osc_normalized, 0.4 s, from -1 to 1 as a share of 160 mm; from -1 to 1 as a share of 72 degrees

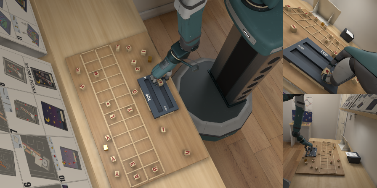R 448 61 53, 2 8 -100, 100 0 2, 8, tips 16 29 124, 16 61 125, 6 44 71. Base. Camera 753 526 1206, -17 -35 -92, -92 38 2

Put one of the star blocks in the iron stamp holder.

[-0.001, -0.031, -0.030, -0.007, 0.001, 0.000, 1.00, 0.000, 0.000, 0.000, 0.000, 0.000, 0.000, 0.000, 0.000, 0.000, 0.000, 0.000, 0.000]
